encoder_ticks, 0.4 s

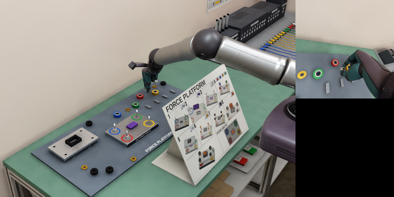R joints -21 75 -42 61 26 25 33, 761 -49 73, 1 0 -100, 79 -61 0, 1, tips 15 35 124, 16 58 125, 7 44 66, -10 40 58, -21 40 53. Torso joints 775. Base. Camera -165 1119 951, 52 -67 -53, -78 -62 1
1814,2906,1572,2739,2348,2331,2426,1,15,35,124,16,58,125,7,44,66,-10,40,58,-21,40,53,775,0,0,2048

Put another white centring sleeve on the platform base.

1696,2789,1622,2907,2320,2249,2351,0,17,49,119,18,45,120,7,45,63,-10,42,57,-21,40,52,775,0,0,2048
